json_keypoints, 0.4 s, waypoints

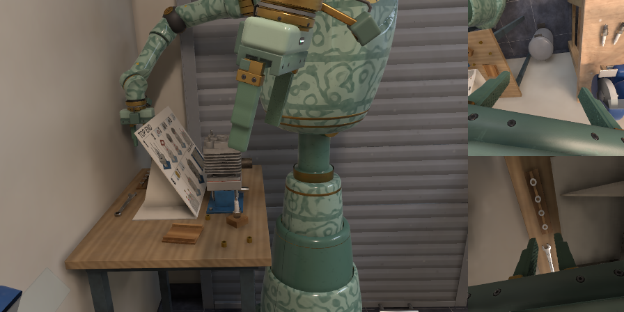R 374 -474 159, 0 0 -100, -80 60 0, 27. L 545 389 387, 13 -23 -96, 87 50 0, 110. Base. Camera 814 712 485, -55 -78 -31, -81 59 -4
{"right": {"points": [373.8, -473.9, 278.6, 392.8, -487.9, 158.6, 355.1, -459.8, 158.6]}, "left": {"points": [529.4, 416.3, 502.7, 601.2, 420.9, 386.7, 488.4, 356.2, 387.2]}, "base": [0.0, 0.0, 0.000]}

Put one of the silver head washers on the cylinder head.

{"right": {"points": [319.4, -548.4, 177.1, 346.1, -568.4, 59.5, 308.1, -541.0, 55.6]}, "left": {"points": [529.4, 416.4, 502.7, 601.2, 421.0, 386.7, 488.5, 356.3, 387.2]}, "base": [-0.1, -0.1, 0.000]}
